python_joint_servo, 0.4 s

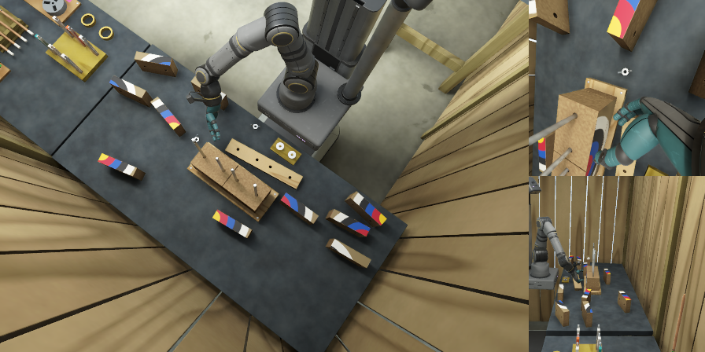R joints 65 10 16 131 50 55 35, 378 -119 132, 58 79 -21, 3 -28 -96, 55, tips 13 6 105, 18 73 105, 3 73 105. Torso joints 495. Base. Camera 575 231 1296, -16 -11 -98, -60 80 0
arm.servo_j([1.132, 0.177, 0.273, 2.279, 0.881, 0.963, 0.611])
arm.gripper.move(0.055)
arm.move_thumb(0.013, 0.006, 0.105)
arm.move_index(0.018, 0.073, 0.105)
arm.move_middle(0.003, 0.073, 0.105)
torso.move(0.495)
base.move(0.000, 0.000, 0.000)

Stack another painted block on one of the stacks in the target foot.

arm.servo_j([1.047, 0.288, 0.272, 1.973, 0.525, 0.893, 0.399])
arm.move_middle(0.003, 0.072, 0.105)
